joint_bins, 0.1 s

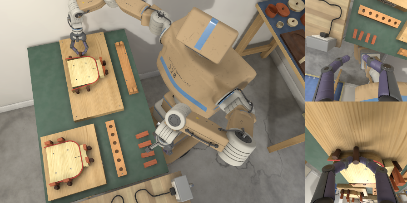R joints 96 76 -118 62 -57 28 -64, 368 -597 83, 25 25 -94, -82 56 -8, 13, tips 0 -15 145, 0 14 146. L joints 134 22 -106 101 -83 39 -104, 361 189 333, 0 0 -100, 0 -100 0, 32, tips 0 24 146, 0 -24 147. Torso joints 567. Base. Camera 565 298 1327, -27 -27 -92, -80 59 6

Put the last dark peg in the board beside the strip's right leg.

125 120 124 115 127 139 125 0 128 128 128 128 128 128 128 128 128 128 128 128 128 65 128 128 128 128 128 128 128 128 128 128
